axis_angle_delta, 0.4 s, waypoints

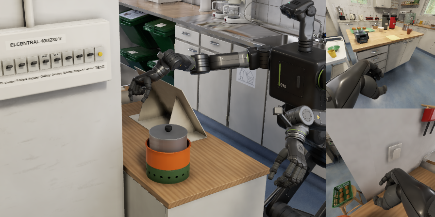R 746 -214 1063, 48 42 -77, 66 -75 0, 21, tips 15 22 124, 15 72 125, 6 43 74, -10 40 66, -21 39 60. L 685 540 1033, 61 -14 -78, -22 -97 0, 23, tips 15 -28 125, 21 -66 125, 4 -66 125, -12 -66 122, -27 -68 110. Base. Camera 1667 1478 1782, -49 -79 -37, -85 52 1

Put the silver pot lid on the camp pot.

done
